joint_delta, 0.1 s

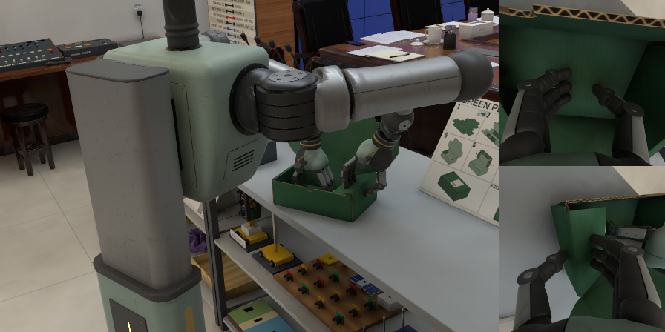R joints 94 38 -112 96 -48 17 54, 537 -94 79, -5 45 -89, -11 88 45, 33, tips 0 -30 144, 23 21 146, 0 20 146, -23 20 146. L joints 91 14 -115 87 -65 3 81, 528 49 19, 1 -2 -100, -13 99 -2, 30, tips 0 25 143, 23 -24 146, 0 -23 146, -23 -24 146. Torso joints 734. Base. Camera -689 -826 738, 68 62 -38, 65 -75 -7

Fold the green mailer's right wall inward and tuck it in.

R512452484491455461526501t500499500i500499500m500499500r500499500 L491498495492508497495504t500501501i500499501m500497501r500498500 T498 B500500500
